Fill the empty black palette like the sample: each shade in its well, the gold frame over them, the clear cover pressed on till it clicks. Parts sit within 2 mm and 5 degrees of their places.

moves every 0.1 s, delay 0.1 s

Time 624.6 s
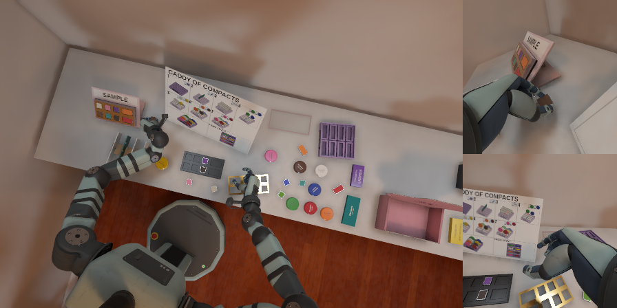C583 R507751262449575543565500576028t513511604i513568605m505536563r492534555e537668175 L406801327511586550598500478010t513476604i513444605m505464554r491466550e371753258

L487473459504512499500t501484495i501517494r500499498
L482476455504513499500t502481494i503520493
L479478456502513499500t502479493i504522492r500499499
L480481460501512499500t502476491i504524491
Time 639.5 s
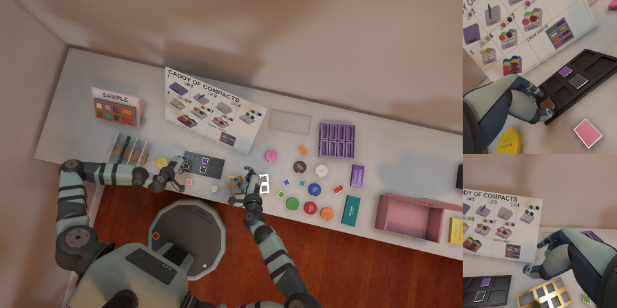C583 R508750263449575543565500576028t513511604i513568605m505536563r492534555e540668176 L446802274526596494476500403017t512481604i512439605m505464562r491466555e357739263

L517481482496514494500t500503500i500498500
L519488480496516493500
L520492479496517492500t500503500i500497500e499500499
L520493479495517492500i500499500e501502499
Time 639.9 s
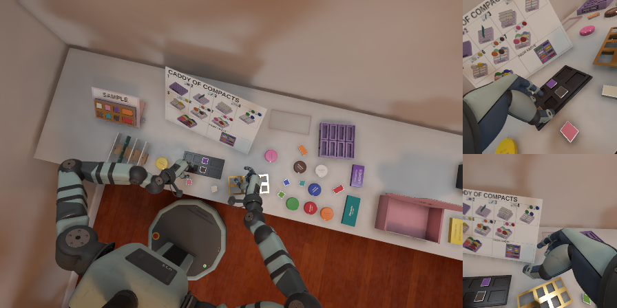C583 R508750263449575543565500576028t513511604i513568605m505536563r492534555e540668176 L453794267532593483458498409021t512484604i512437605m505464562r491466555e357738264

L521493478495517492500t501503500i500497500e505504500
L521494478496517492500t501501500i500499500
L521496478496517493500t500503500i500497500
L522497479496517494500t500501500i500499500
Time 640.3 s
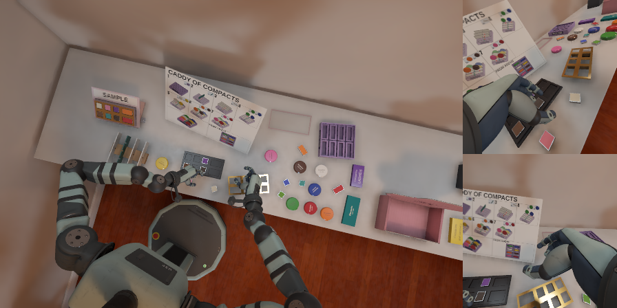C583 R508750263449575543565500576028t513511604i513568605m505536563r492534555e540668176 L463791256537587467434499425025t513487604i512435605m505464562r491466555e360740264

L520499479496517495500t500502500i500498500
L518500482497515496500
L513500487498510498500
L508501491499506499500
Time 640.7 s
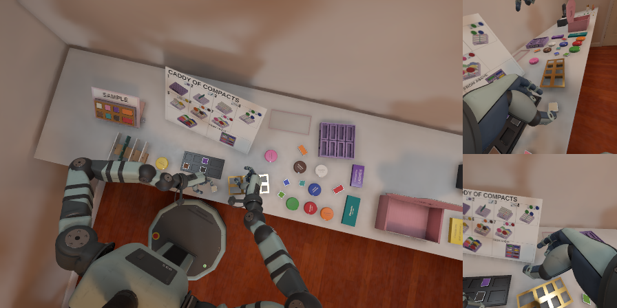C583 R508750263449575543565500576028t513511604i513568605m505536563r492534555e540668176 L471790248534583455420500440028t512488604i512433605m505464562r491466555e365741266

L503501495
L501499498500501500500
hold
hold
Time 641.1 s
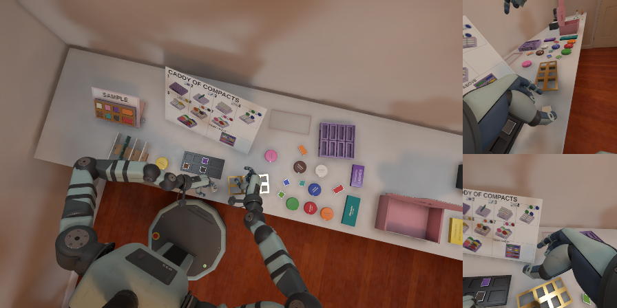C583 R508750262449575543565500576028t513511604i513568605m505536563r492534555e540668176 L473791246532582452417500445028t512489604i512433605m505464562r491466555e368741266

L499500499
B501497501
B504491503
B506483505
